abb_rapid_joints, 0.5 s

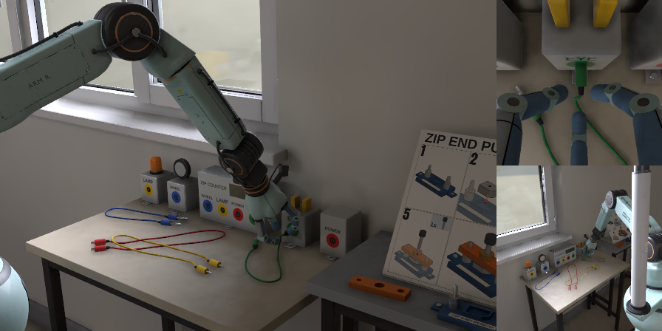R joints 17 53 87 69 13 34, 643 -160 51, 50 3 -87, -36 -90 -24, 29, tips 0 -22 147, 20 11 146, -20 11 146. Torso joints 286. Base. Camera -389 -1087 653, 68 67 -30, 70 -72 -3
MoveAbsJ [16.9,53.2,86.6,68.7,12.6,33.6], vmax, fine, tool0;
g_MoveTo 29.2;
Set_thumb [0.0,-22.4,146.7];
Set_index [19.7,11.3,146.2];
Set_middle [-19.7,11.3,146.4];
Set_torso [286.2];
Set_base [0.0,0.0,0.0];

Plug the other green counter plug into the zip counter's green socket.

MoveAbsJ [17.9,49.0,90.8,60.5,20.5,19.7], vmax, fine, tool0;
g_MoveTo 28.2;
Set_thumb [0.0,-22.5,146.8];
Set_index [19.6,11.2,146.3];
Set_middle [-19.5,11.4,146.7];
